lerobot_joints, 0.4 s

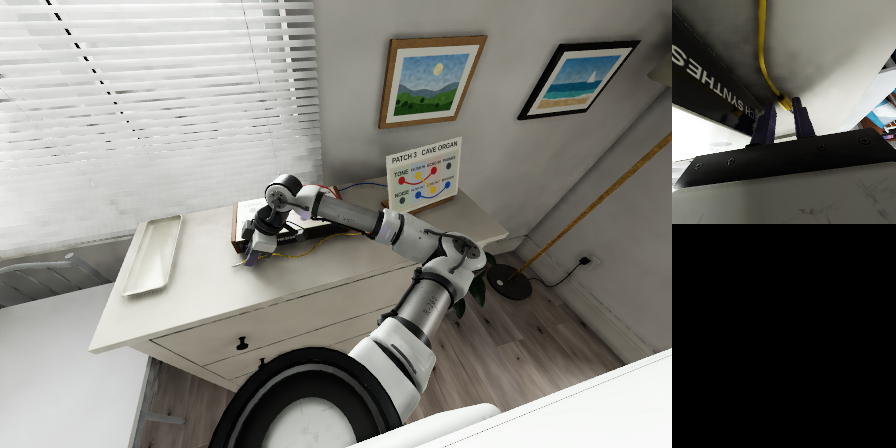R joints 63 80 -83 126 -78 72 -28, 632 111 23, 0 55 -84, -100 3 1, 24. Torso joints 675. Base. Head -15 47. Camera 247 -20 507, 66 -17 -73, -25 -97 0
{"j1.pos": 63.5, "j2.pos": 80.4, "j3.pos": -82.5, "j4.pos": 125.6, "j5.pos": -77.8, "j6.pos": 72.5, "j7.pos": -27.9, "grip.pos": 21, "t1.pos": 674.8, "forward.pos": 0.0, "left.pos": 0.0, "turn_left.pos": 0.0, "pan.pos": -14.7, "tilt.pos": 46.6}

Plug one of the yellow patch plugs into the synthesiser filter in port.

{"j1.pos": 63.6, "j2.pos": 79.3, "j3.pos": -83.5, "j4.pos": 125.6, "j5.pos": -79.2, "j6.pos": 72.3, "j7.pos": -28.1, "grip.pos": 21, "t1.pos": 674.1, "forward.pos": 0.0, "left.pos": -0.2, "turn_left.pos": 0.0, "pan.pos": -14.6, "tilt.pos": 46.6}
